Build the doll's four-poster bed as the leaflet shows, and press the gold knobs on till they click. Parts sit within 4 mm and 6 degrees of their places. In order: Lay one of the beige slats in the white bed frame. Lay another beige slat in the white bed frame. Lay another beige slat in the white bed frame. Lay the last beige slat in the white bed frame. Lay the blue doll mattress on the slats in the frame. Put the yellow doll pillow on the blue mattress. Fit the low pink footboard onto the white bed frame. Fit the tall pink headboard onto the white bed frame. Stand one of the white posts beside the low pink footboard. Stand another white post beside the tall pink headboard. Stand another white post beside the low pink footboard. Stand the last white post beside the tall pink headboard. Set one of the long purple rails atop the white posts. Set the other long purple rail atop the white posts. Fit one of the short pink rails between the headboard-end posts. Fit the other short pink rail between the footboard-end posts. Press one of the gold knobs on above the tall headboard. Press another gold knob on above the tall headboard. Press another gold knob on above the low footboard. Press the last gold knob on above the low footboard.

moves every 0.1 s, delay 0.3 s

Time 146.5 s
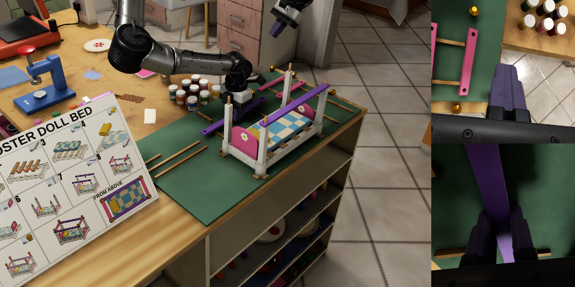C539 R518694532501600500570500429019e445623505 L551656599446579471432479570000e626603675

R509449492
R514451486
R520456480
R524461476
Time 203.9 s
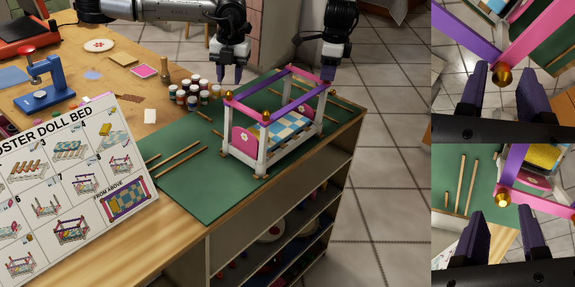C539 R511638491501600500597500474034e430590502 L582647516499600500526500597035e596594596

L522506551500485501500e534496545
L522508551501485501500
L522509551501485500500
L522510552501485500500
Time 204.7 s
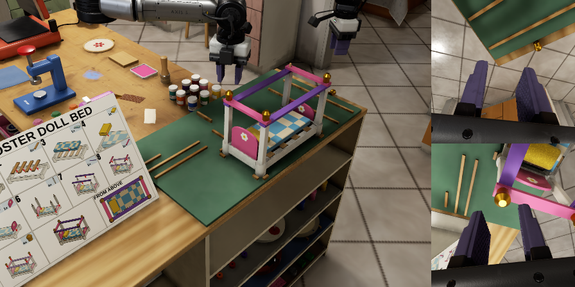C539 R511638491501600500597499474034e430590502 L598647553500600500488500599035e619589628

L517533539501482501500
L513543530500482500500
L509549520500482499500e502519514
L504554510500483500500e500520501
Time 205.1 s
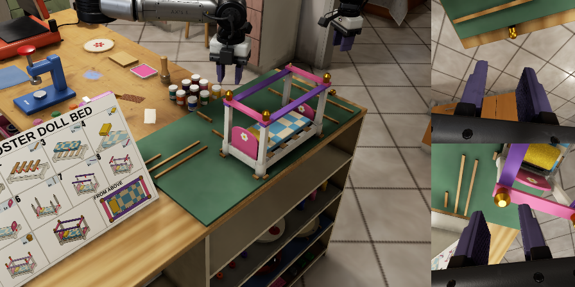C539 R511638491501600500597499474034e430589502 L606655572499600500464500593035e625591648

L501553503500485500500
L500544500500489500500
L500532500500493500500
L501517500
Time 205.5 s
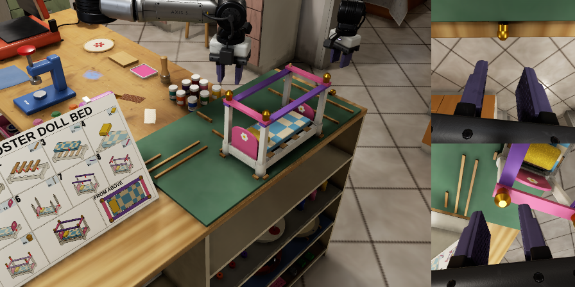C539 R511638491501600500597500474034e430590502 L609676580499600500442500582035e626600655

hold
hold
hold
L501509501500498499503e499501498
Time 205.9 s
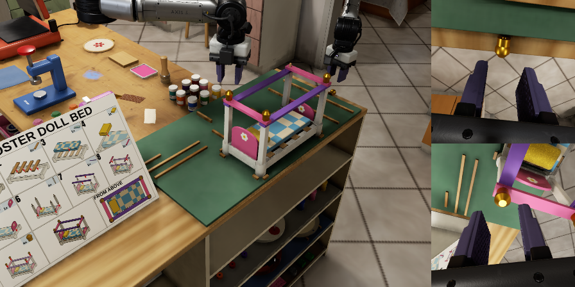C539 R511638491501600500597500474034e430590502 L609687580499600500435500576035e625607652

L502518501500497499500e498505495
L503526502
L502529502500499500500
L501526502
L500519500
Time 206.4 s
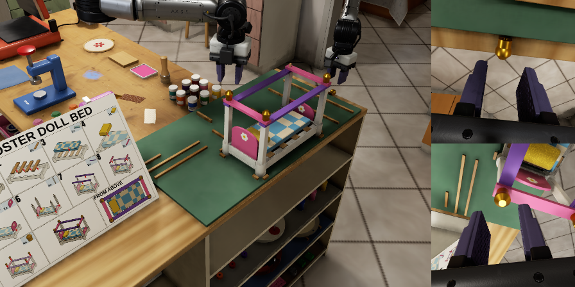C539 R511638491501600500597499474034e430589502 L610690580500600500433500575038e625607651

L500512500
L501507500
L500504500
hold
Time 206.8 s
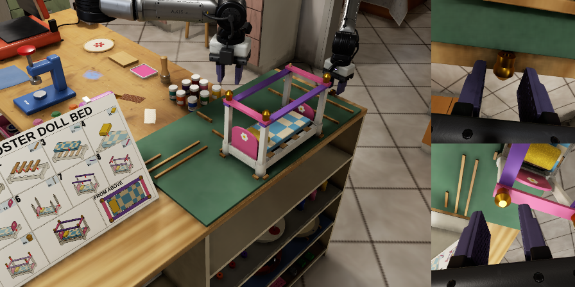C539 R511638491501600500597500474034e430589502 L610701580500600500433500574038e624613650

L500500500
L500500500500500500462
hold
L500500500
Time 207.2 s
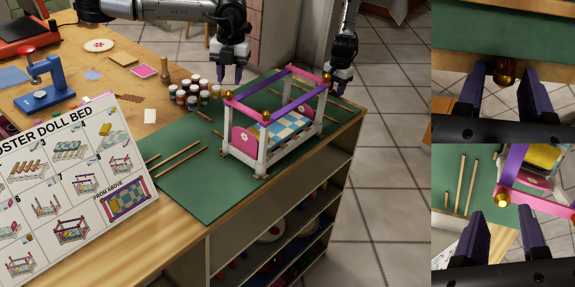C539 R511638491501600500597500474034e430589502 L611703580500600500433500574038e624614649

hold
hold
hold
hold
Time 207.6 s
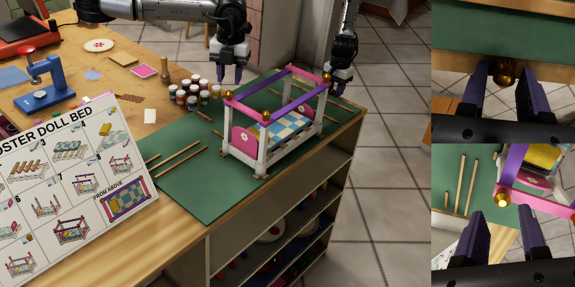C539 R511638491501600500597500474034e430589502 L611703580500600500433500574029e624614649

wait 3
L501487500500501498500
L501474500500503494500
L502464499501506489500e504477502
L501461498501508486500e503475498
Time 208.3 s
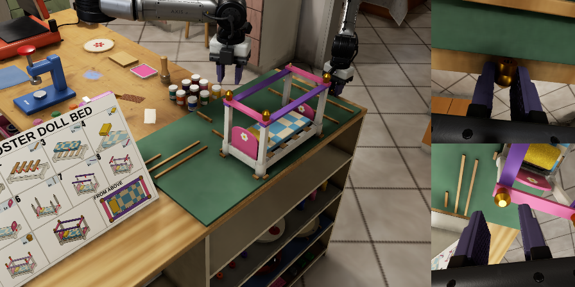C539 R511638491501600500597500474034e430589502 L611703580500600500433500574021e624614649

L498460496502508484500e501477492
L495462495502508483500e500478490
L492465492502508483500
L490467489503508483500
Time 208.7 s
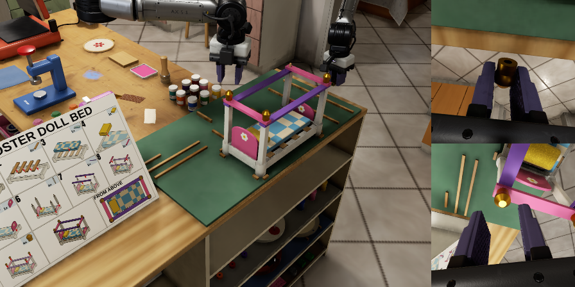C539 R511638491501600500597500474034e430589502 L611690580514599499439509579021e625606650

L486470486504508483500
L482472484504508483500
L479475482504507483500
L476476480505507483500
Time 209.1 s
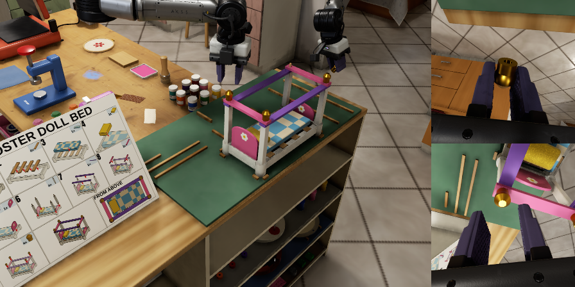C539 R511638491501600500597500474034e430589502 L608675577538593500452520586021e624598644

L474478478506507483500e478485452
L472480476506507483500e473486450
L471480476506506483500e469489451
L470480476506505483500e464484451
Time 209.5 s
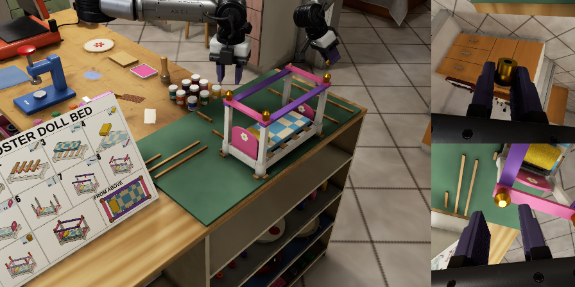C539 R511638491501600500597500474034e430589502 L600664570559581499468524592021e619593628

L470480476507505483500e455473450
L470479476507505483500e446467451
L470480477508505484500e441468456
L470479477508504484500e442475463
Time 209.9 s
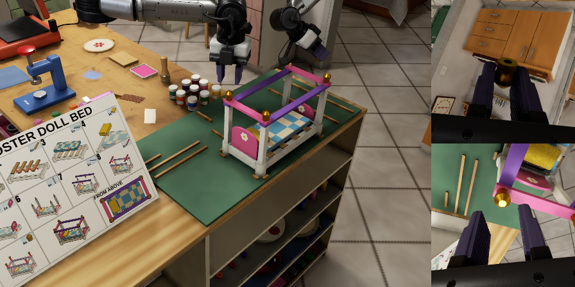C539 R511638491501600500597500474034e430589502 L588655560577564500482522596021e606587607

L470479476508503484500e441481468
L470479476507503483500e442486473
L470480477507503483500e448494478
L473485479508503484500e456503482
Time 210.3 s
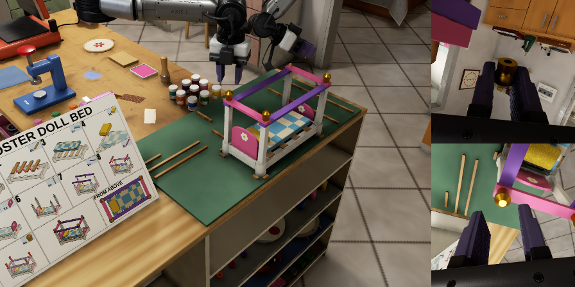C539 R511638491500600500597500474034e430589502 L575646550590543500493514599021e583574589

R500500501 L482498486506502488500
L492510494504501493500
L499510499
L500504500500500499500
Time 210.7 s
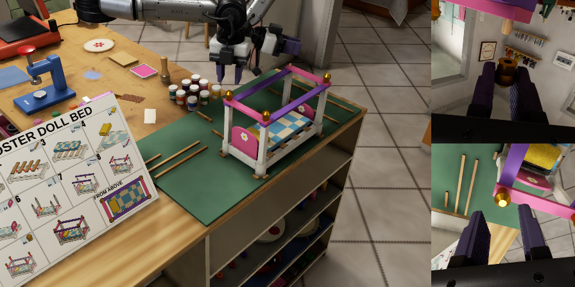C539 R511638491500600500597500474034e430589502 L563638540598521500500503600021e561571579

L500501500
hold
hold
hold
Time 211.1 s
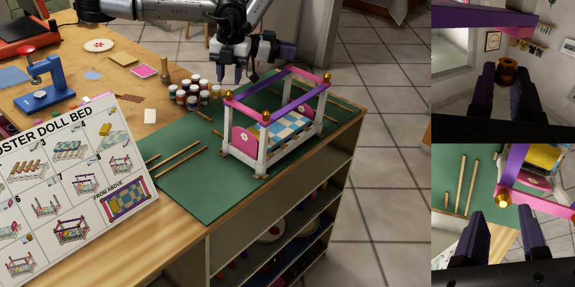C539 R511638491501600500597500474034e430589502 L561641539599514500500500600021e557575577

L500505500500500501500
L500511500
L501512500500500501500
L500509500
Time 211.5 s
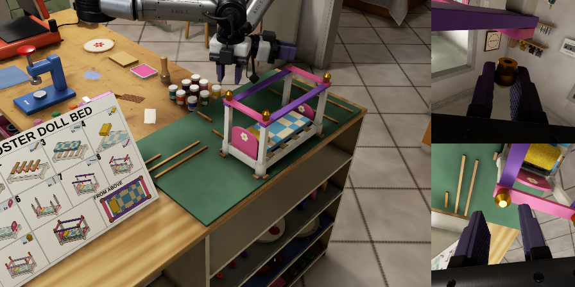C539 R511638491501600500597500474034e430589502 L561641539599514500500501600021e557575576

L500504500
hold
hold
L500503500
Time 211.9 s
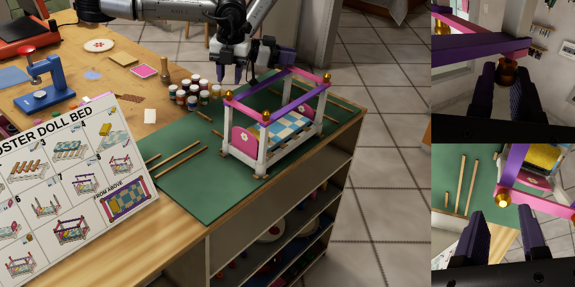C539 R511638491501600500597500474034e430589502 L561646539599515500500500600021e557579576

L500506500
L500506500
L500504500
L500503500
hold
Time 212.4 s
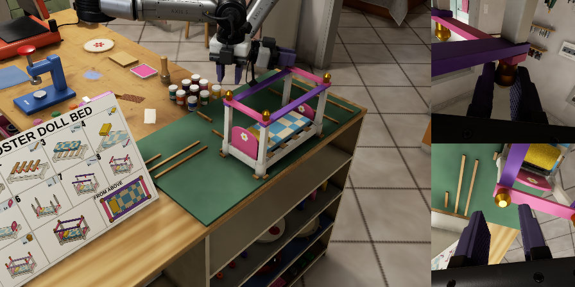C539 R511638491501600500597500474034e430589502 L561647539599515500500501600021e557580576

L500501501
L500500501
L500498500
L500496500
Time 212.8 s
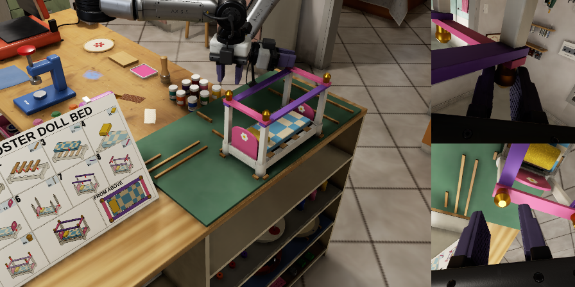C539 R511638491501600500597499474034e430589502 L561648539599515500500500600021e557580575

hold
hold
hold
L500501500
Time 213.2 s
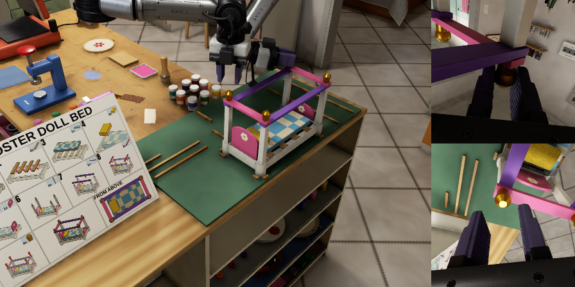C539 R511638491501600500597500474034e430589502 L561647539599515500500500600021e557580576

L500503500500500500514
hold
hold
hold
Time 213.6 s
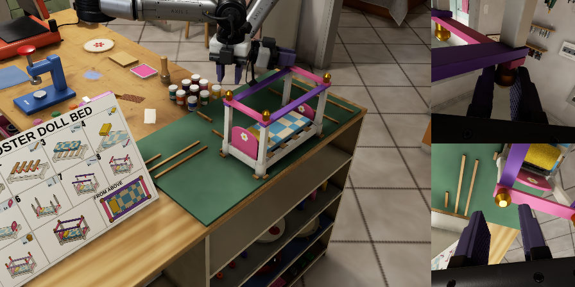C539 R511638491501600500597500474034e430589502 L561647539599515500500500600021e557580576

hold
hold
hold
hold
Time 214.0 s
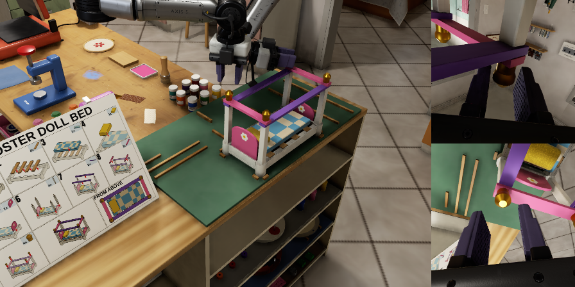C539 R511638491501600500597500474034e430589502 L561647539599515500500500600033e557580576

R500490500500500500536 L500487500
R500479500 L500472500
R500468499 L501458499e501465509
R500465499 L501450499500499500536e500460512
R500469500 L500447500e499458515
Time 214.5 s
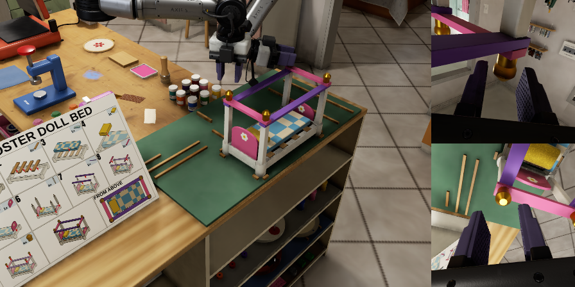C539 R511635491501600500597499474034e430588502 L561644539599515499500500600035e557579576

R500477501 L500449500e499460516
R500488500 L500458500e499468514
R500496500 L500469500e499477511
L500484500
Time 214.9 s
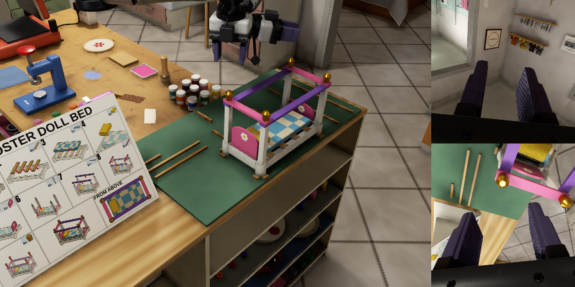C539 R511623491501600500597499474058e430583502 L561623539599515500500500600035e558563581

L500494500
hold
L500500500
hold
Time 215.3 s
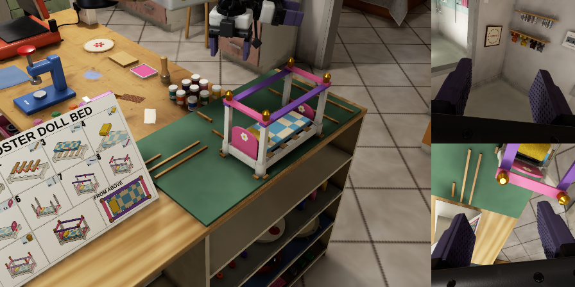C539 R511621491501600500597500474070e430581503 L561613539599516500500500600069e557553585

hold
hold
hold
hold
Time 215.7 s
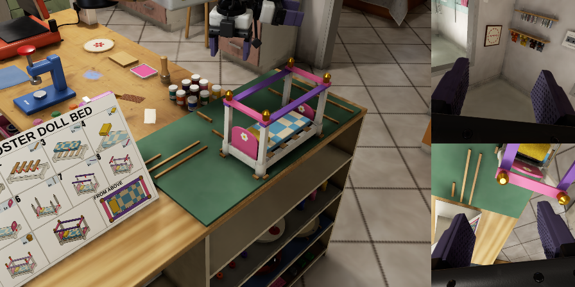C539 R511621491501600500597500474070e430581503 L561612539599515500500500600071e557553585

hold
hold
hold
hold
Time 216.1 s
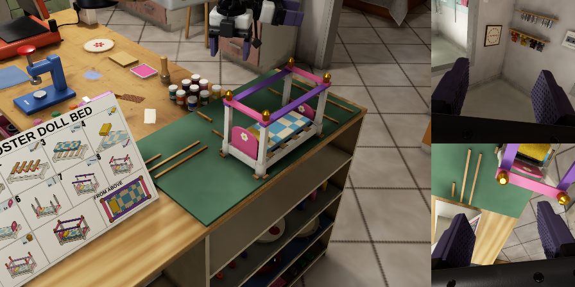C539 R511621491501600500597500474070e430581503 L561612539599515500500500600071e557553585

done
